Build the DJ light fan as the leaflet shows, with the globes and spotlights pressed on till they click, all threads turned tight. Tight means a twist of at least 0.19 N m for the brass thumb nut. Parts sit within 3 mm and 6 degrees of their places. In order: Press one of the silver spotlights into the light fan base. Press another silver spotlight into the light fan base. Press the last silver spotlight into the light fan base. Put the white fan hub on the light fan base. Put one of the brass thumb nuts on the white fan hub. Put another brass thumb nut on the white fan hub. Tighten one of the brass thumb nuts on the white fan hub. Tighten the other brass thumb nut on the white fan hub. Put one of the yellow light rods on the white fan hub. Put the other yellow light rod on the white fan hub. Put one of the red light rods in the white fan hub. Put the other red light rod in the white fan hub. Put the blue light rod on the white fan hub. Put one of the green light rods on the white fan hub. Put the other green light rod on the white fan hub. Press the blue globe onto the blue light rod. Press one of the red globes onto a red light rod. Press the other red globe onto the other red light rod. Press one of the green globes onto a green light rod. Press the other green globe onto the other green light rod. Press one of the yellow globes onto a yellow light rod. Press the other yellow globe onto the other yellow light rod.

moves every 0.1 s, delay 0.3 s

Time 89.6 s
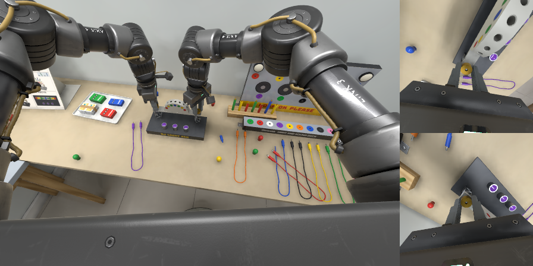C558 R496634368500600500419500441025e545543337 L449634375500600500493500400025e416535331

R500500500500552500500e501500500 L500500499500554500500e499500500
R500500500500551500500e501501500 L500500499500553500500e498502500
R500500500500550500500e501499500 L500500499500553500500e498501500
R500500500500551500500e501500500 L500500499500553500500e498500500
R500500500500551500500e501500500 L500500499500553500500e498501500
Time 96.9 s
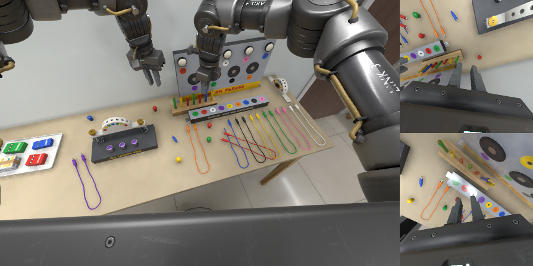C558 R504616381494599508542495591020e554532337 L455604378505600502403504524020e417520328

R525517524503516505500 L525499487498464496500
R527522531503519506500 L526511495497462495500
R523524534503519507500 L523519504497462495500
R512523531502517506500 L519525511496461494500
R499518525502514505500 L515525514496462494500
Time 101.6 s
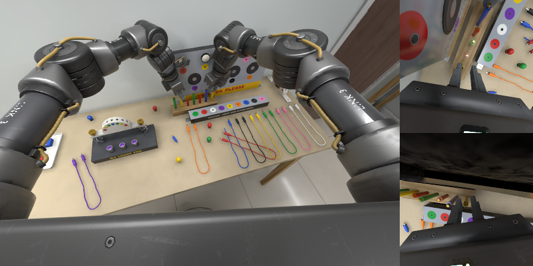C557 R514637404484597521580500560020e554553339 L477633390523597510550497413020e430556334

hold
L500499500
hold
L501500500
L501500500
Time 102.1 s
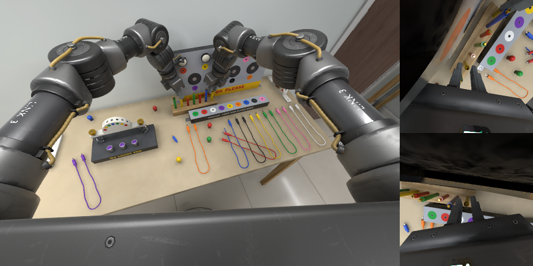C558 R513637404484597521580500560020e554553339 L476634392522597508559493420020e433556334

hold
hold
hold
hold
hold
L499500499
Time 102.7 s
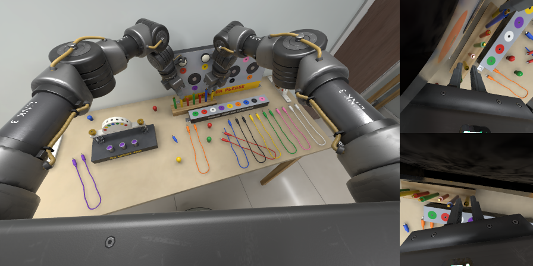C558 R514637404484597521580500560020e554553339 L476634392522597508559494420020e434556333

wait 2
R500501500
R501507498 L501504498502499501500
R501514497 L502508497504499501500
R501518498 L501513498505499500500
R500518499 L500517501505500500500
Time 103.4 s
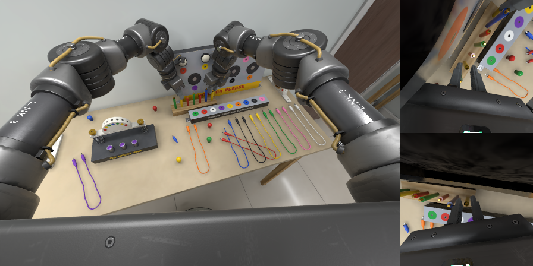C558 R514638404484597521580500560020e555554339 L476634392522597509559494420020e432557333

R500514500 L499521500
R500508500500500500480 L500521500
R501504500 L501515500
L501509500500500500480
L500504500
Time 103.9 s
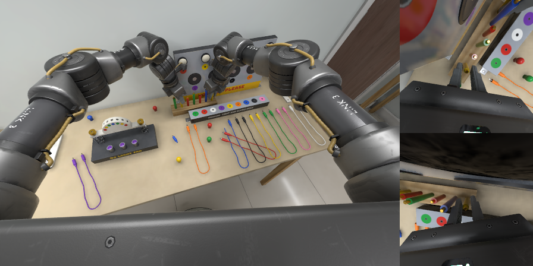C558 R514646403484597521580500560020e553559338 L476643391521597515560500420020e428563332

L500502500
hold
R500499500
R500491500
R500480500 L500499499
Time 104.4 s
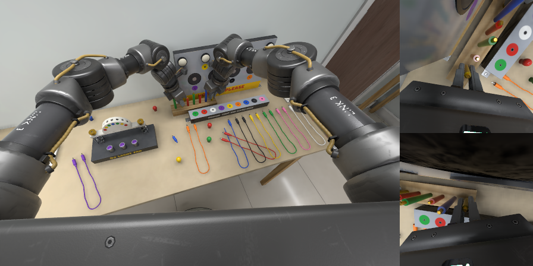C558 R514647403484597520580500560011e553560338 L477647392521597515560500420011e429565332

R500466500 L500491499
R500457499 L500479500
R500457494 L501463499502506496500
R500465487e519475502 L501453495503514492500
R493474474499495504500e533480500 L495451485505519489500
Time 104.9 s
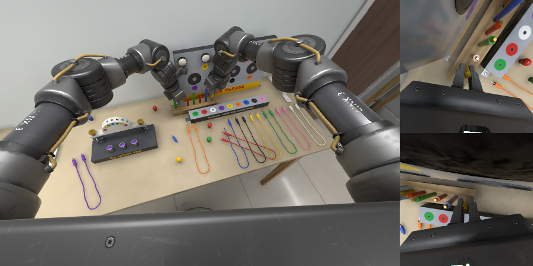C558 R514636403484597521580500560011e557551339 L476644391521597515560500420011e428563332

R483480462498491509500 L488455475507521487500e436488488
R472485456497487512500 L479462466508522485500
R462487456498486514500 L473467461509522485500
R456492459498486514500 L467477460510521485500
R452492464499486515500 L463481462512521485500
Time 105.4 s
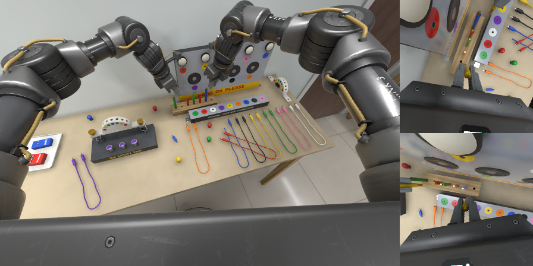C558 R509620391475595518575507566011e573543338 L474621384541590515535500406011e400555327

R449493468499486515500 L460485464513520485500
R447493471500486516500 L457487466514519485500
R446493473501486516500 L455490468514517485500
R446493475501487516500e485517500 L453492471512514487500
R445493478502488516500e480517500 L451494474508508492500
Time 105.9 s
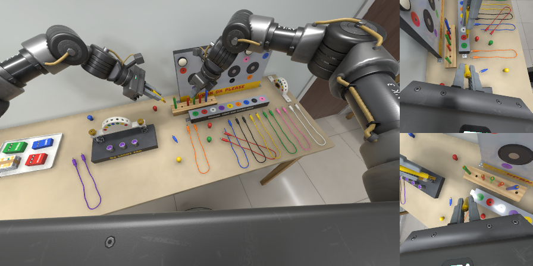C558 R485616372448585506551525582011e574550338 L455610364568572513500517401011e366561305

R445493479502488516500e476520499 L449496476503503497500
R445494481503489515500e471520498 L447498477
R445495483503491514500e467519497 L446500479
R447497485502495509500e462512496 L446502482
R452500488e459505495 L447505485
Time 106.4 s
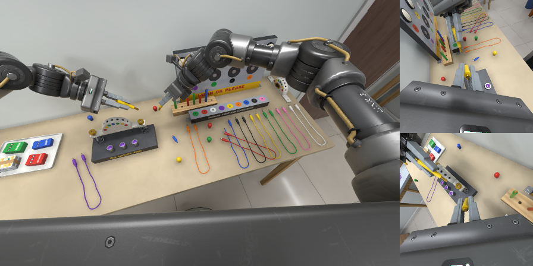C558 R456612360426567494522532592011e562560338 L429607350580559510488533406011e349559281

R463503491e465501495 L449508488
R476506494 L456511492
R490504498 L475513497
L492513501
L501509501
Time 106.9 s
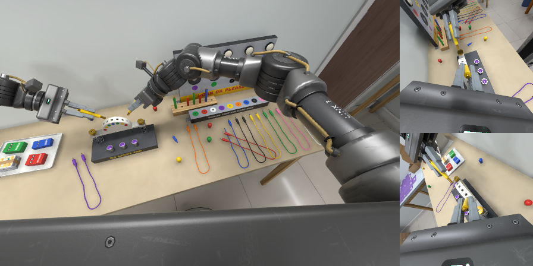C558 R432612353420560490513532594011e545563336 L401609342580559510488532406011e345555270

hold
R499499499 L500500499
hold
R500500500
hold
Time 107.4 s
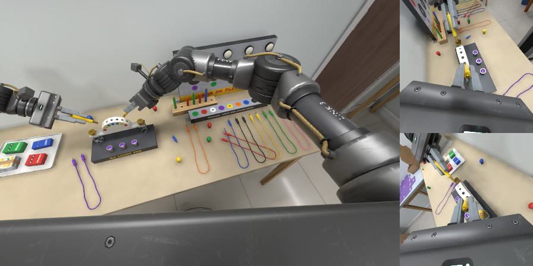C558 R430613353420560491513532594011e543564336 L396613341580560510488532406011e344556271

L501500501
R501499500
hold
hold
hold
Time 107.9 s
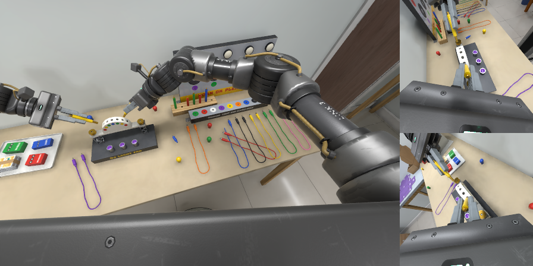C558 R430613353420560491513532594011e543564336 L396613342580560510488532406011e344556271

hold
R501499499
R501499497
R502498497
R501498498
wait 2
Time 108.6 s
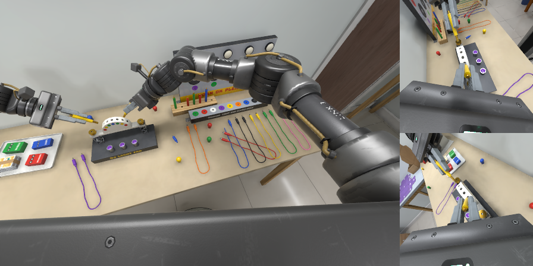C558 R431612352420560491513532594011e544564336 L396613342580560510488532406011e345556271

hold
L503501501
L506503502
R501500500 L507505502
L506506502
L505506502
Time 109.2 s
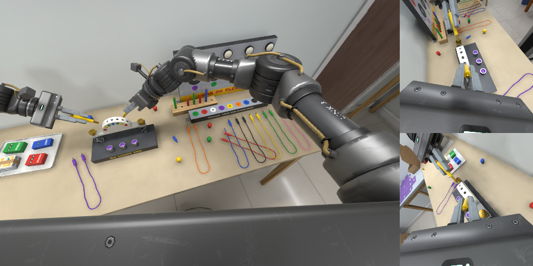C558 R430612352420560491513532594011e544564336 L398614342580560510488532406011e345557272

L505505502
L505505501
L505505501
hold
L502501500
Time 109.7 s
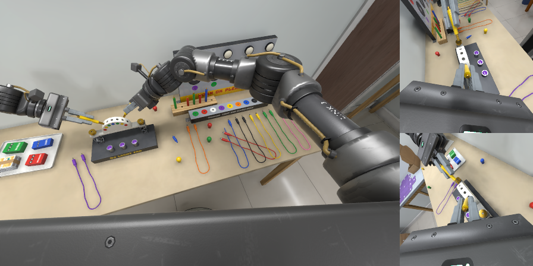C558 R431612352420560491513532594011e545564336 L400617343579560510488532406011e345558273

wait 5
L501499500
hold
hold
R499503500 L504503501
R497506501 L507507501
R495508500 L506507501
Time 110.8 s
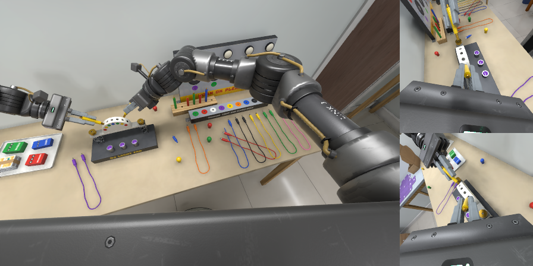C558 R431612352420560491513532594011e545564336 L401618343579560510488532406011e346559273

R495508499 L504504501500500499510
R495507498 L502501500500501500509
R496505499
R497505499 L501500500499500500500
R497505499 L499498500
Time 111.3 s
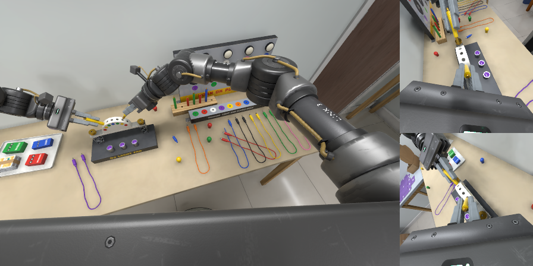C558 R428616352420560490513532594011e542566335 L403620344580559510488532406011e346560274

R497503499 L493492498
R498501499 L486485495
L479475493
L476468492
R500499499 L479472493
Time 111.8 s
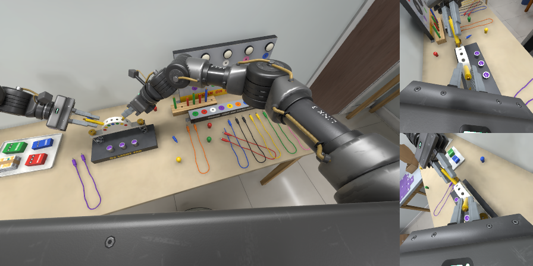C558 R427618351420560490513532594011e540567334 L401618343580560509488531406020e346559273

L485480495
L492490498
L498497499500500500500
hold
hold
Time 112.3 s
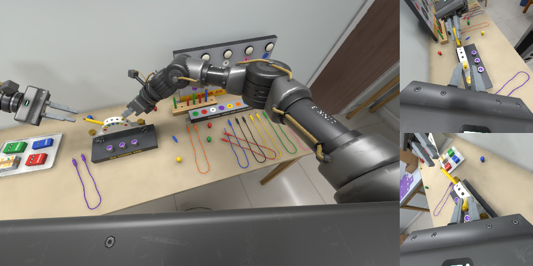C558 R426618351420560491513532594011e540567334 L391606340580560510488532406020e344553270

R497503499
R495506498
R496505498
R498503499499500500510
R499501500499499500509
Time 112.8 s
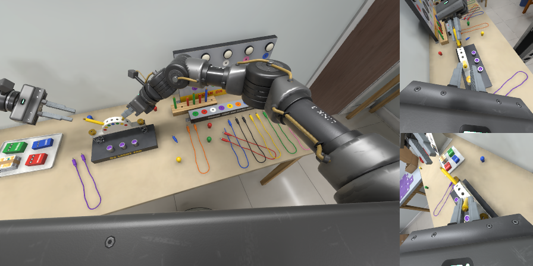C558 R426619351420560491513532594011e538568334 L391605340580560510488532406020e344553270

R500500500
R502499500
R503498500
R507492502
R512485504500501500500
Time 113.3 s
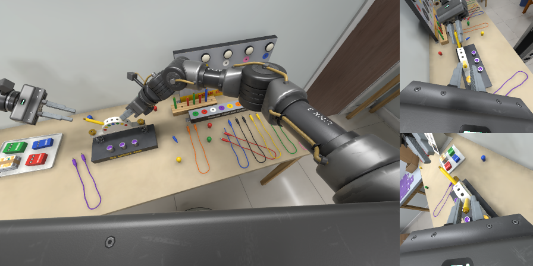C558 R425620351420560489512533594020e538568333 L391605340580560510488532406020e344553270

R522475506500502499500
R530468507499503496500
R541468507496508491500e532467510 L501499500
R549476503494513486500
R555488500493516483500
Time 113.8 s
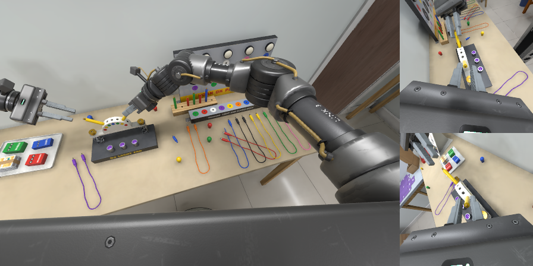C558 R432612353421561491515533593020e547562337 L391606340580560510488532406020e344553270

R557498499494516483500
R557507501495517483500
R558513504495518484500e523485500 Le500501500
R557518510496519484500e520487500 Le500497499
R554520517497519484500e515490500
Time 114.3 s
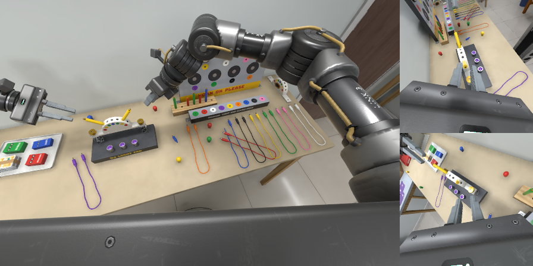C558 R459604354438578502545534583020e563549339 L391605340580560510488532406020e344553270

R550522525498520485500
R543521534499520485500
R535520542500521486500
R528519547501520486500
R521519550502518488500
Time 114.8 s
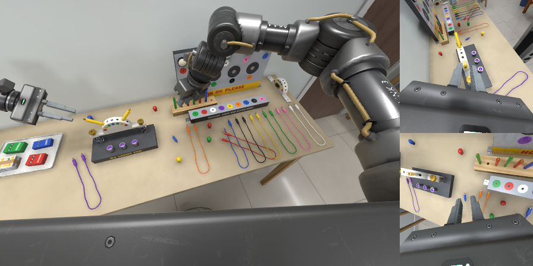C558 R487614363465592515579520558020e569545339 L391606340580560510488532406020e344552270

R513518551503515490500
R507521547502510494500
R502523541
R500522527
R499518513
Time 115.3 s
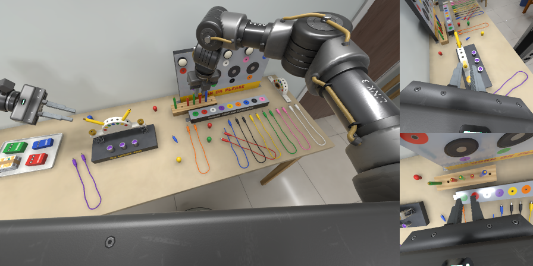C558 R499624388491597524595501530020e552547339 L391606340580560510488532406020e344552270

R499510505
hold
hold
R499501500
L500500500
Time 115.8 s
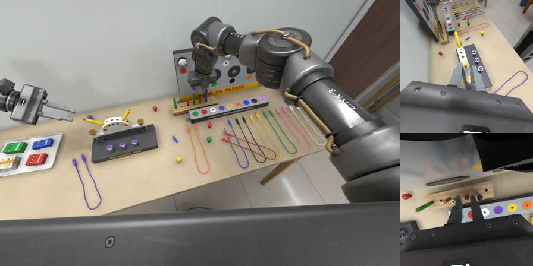C558 R499633398493597524596500528020e544552337 L391606340580560510488532406020e344552270

hold
hold
R499506500501499500497
R499514501
R500520500
R500522501
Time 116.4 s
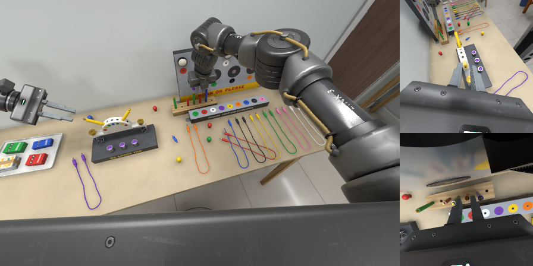C558 R499633398492597525596500529020e544553337 L391606340580560510488532406020e344552270

R500522500
R500519500
R501513500
R501506500500500500483
R500502500
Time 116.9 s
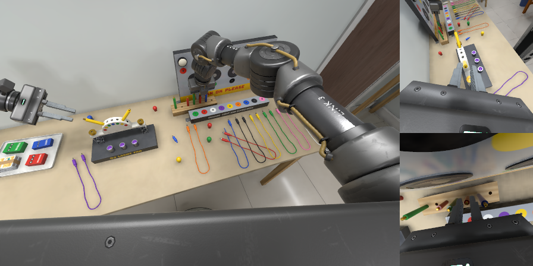C558 R499644398492597525596500529017e541560336 L391606340580560510488532406020e344552270

R500502500
hold
hold
R499501500
R499500500
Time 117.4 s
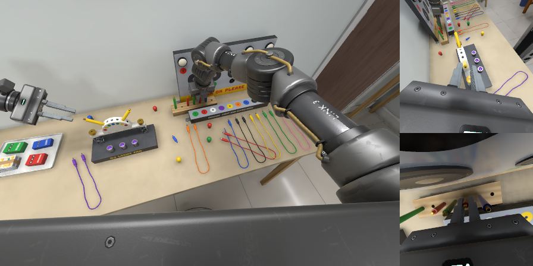C557 R499646399492597525596500529011e540561335 L391606340580560510488532406020e344552270

R500492499
R499481499500499501500e511484504
R499466499499494504500e521474507
R498454497498487508500e533470507
R495448490498481513500e546470509
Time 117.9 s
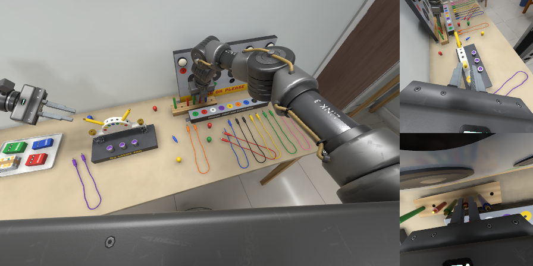C558 R499643398492596525595500530011e542558336 L391606340580560510488532406020e344552270

R493448482498478515500
R490453472499477516500
R486458464500477517500
R481462459501478518500
R477467456502478518500e537504496
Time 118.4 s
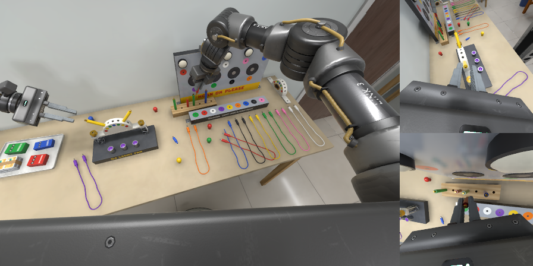C558 R495620391465592516579520559011e564547339 L391607340580560510488532406020e344553270

R472475454504478518500e529509497
R467481454505479519500
R460490459506480520500
R455501465507481521500
R451512475507483521500
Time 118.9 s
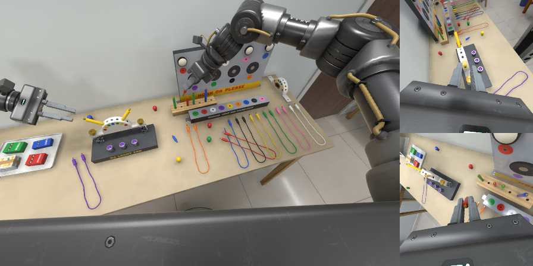C558 R482602368434575501541534584011e582548337 L391605340580560510488532406020e344552270

R450519483508484522500
R450524490510485522500
R452526495510486522500e464540493
R455527496510489521500e459537492
R459525497509492518500
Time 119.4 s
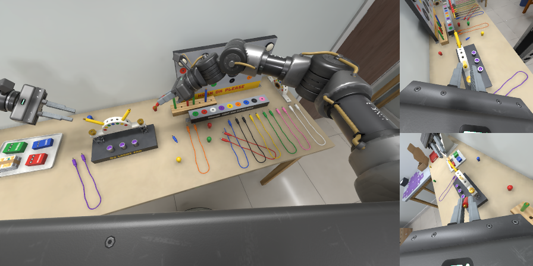C558 R457608356413547485499529596011e573569336 L391605340580560510488532406020e344552270

R468521496505496511500
R478514496
R489507497
hold
hold
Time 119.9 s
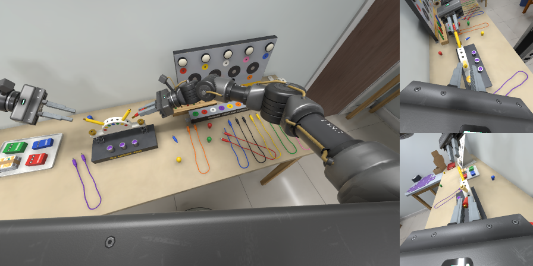C558 R438620354406526477481515597011e555583332 L391606340580560510488532406020e344552270

hold
R500500500
hold
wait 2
R498501501
R497502501
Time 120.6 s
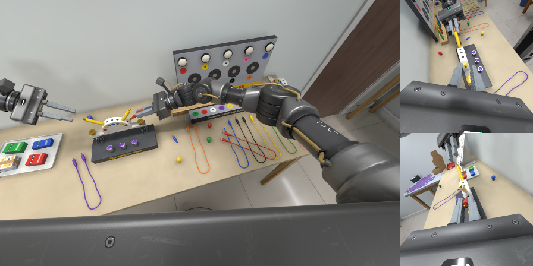C558 R437620354406526478481515597011e554583332 L391606340580560510488532406020e344552270

R495503500
R493504498
R493504498
R494504498
R495504498
R495503498
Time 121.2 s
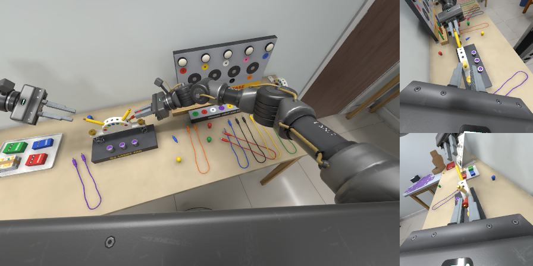C558 R434622353406526478481515597011e550584331 L391606340580560510488532406020e344552270

R495502498
R496501499
hold
hold
R496502498
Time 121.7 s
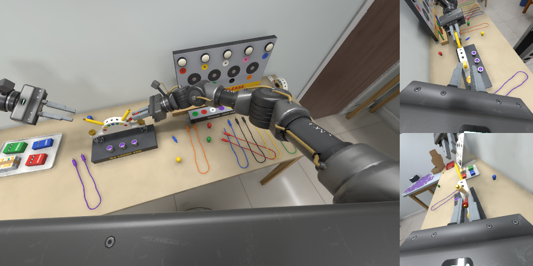C558 R432624353406527478481515597011e548585330 L391606340580560510488532406020e344552270

R492505497
R492505497
R495503499500500500510
R499501500500500500509
L501499500
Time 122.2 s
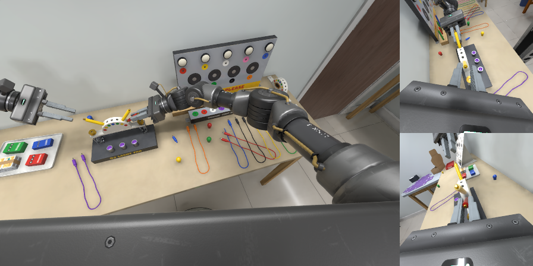C558 R430625352406526478481515597011e545586329 L391606340580560510488532406020e344552270

R499500500 L505496497
R501499500 L514492494
R508495501 L530492490
R518490504 L545496488
R529483509 L553502491497497502500
